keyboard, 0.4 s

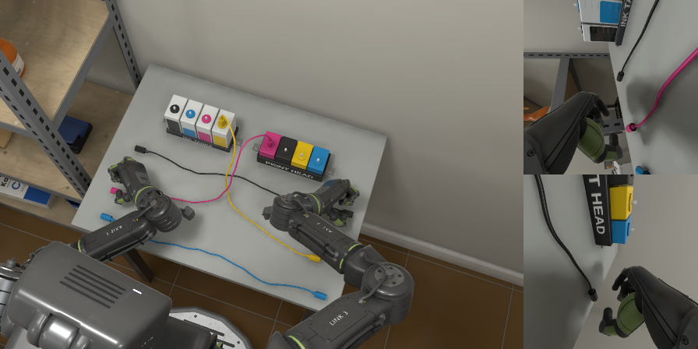R 233 1335 455, 73 64 -24, 31 0 95, 21, tips 17 22 106, 17 73 108, 6 43 74, -10 40 66, -22 39 59. L -341 1331 518, -77 64 7, 1 12 -99, 21, tips 17 -22 107, 17 -72 107, 6 -44 74, -10 -40 66, -21 -39 59. Base. Camera 1378, 1 93 38, 100 -1 0

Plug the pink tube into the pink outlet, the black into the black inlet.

R> f4 l1 x1 L> f5 j1
